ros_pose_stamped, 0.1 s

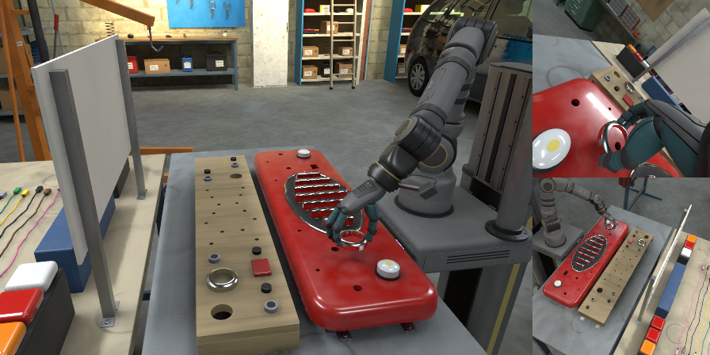R 359 248 966, 1 0 -100, 100 0 1, 50, tips 13 7 104, 18 68 105, 3 70 105. Base. Camera 623 846 1374, -15 -90 -41, -99 16 0
pose: {position: {x: 0.3587, y: 0.2481, z: 0.9660}, orientation: {x: 0.707, y: 0.707, z: 0.001, w: 0.003}}
gripper: {position: 0.0496}
thumb: {thumb_x: 0.0125, thumb_y: 0.0068, thumb_z: 0.1045}
index: {index_x: 0.0181, index_y: 0.0678, index_z: 0.1051}
middle: {middle_x: 0.0029, middle_y: 0.0702, middle_z: 0.1052}
base: {forward: 0.0000, left: 0.0000, turn_left: 0.000}

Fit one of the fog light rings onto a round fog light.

pose: {position: {x: 0.3210, y: 0.2952, z: 0.9641}, orientation: {x: 0.707, y: 0.707, z: 0.001, w: 0.000}}
gripper: {position: 0.0346}
thumb: {thumb_x: 0.0135, thumb_y: 0.0264, thumb_z: 0.1025}
index: {index_x: 0.0173, index_y: 0.0553, index_z: 0.1034}
middle: {middle_x: 0.0032, middle_y: 0.0637, middle_z: 0.1041}
